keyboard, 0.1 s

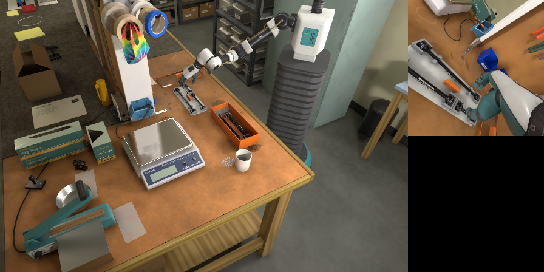R -101 1030 1560, -14 96 25, -88 0 -47, 54, tips 15 14 125, 24 83 126, 6 83 125, -10 40 66, -21 39 60. Base. Camera 1120, 0 69 72, 100 0 0

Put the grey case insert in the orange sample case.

> d1 r2 s10 k3 l2 x19 thumb 0 2 0 index 0 -3 0 middle 0 -4 0
